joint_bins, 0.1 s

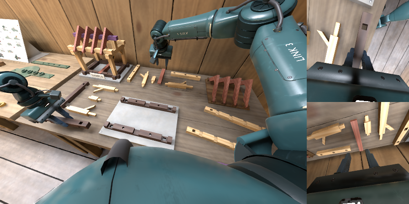R joints 111 23 -123 69 -91 67 -104, 655 -222 141, 41 -24 -88, 49 87 -1, 44. L joints 111 60 -123 102 -68 71 -81, 429 281 56, -10 -22 -97, -91 41 0, 23. Torso joints 296. Base. Head -15 48. Camera 105 -20 442, 65 -17 -74, -26 -97 0

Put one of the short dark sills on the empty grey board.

128 128 128 128 128 128 128 103 133 124 130 137 126 126 155 1 128 128 128 128 128 128
